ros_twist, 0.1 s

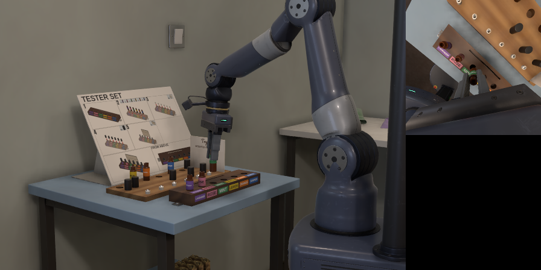R 447 -144 912, 8 7 -99, 65 -76 0, 19. Base. Camera -87 1387 1240, 34 -93 -16, -94 -35 0

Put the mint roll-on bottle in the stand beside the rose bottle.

twist: {linear: {x: -0.006, y: 0.004, z: -0.064}, angular: {x: 0.00, y: 0.00, z: 0.00}}
gripper: {position: 0.000}
cmd_vel: {linear: {x: 0.000, y: 0.000}, angular: {z: 0.00}}
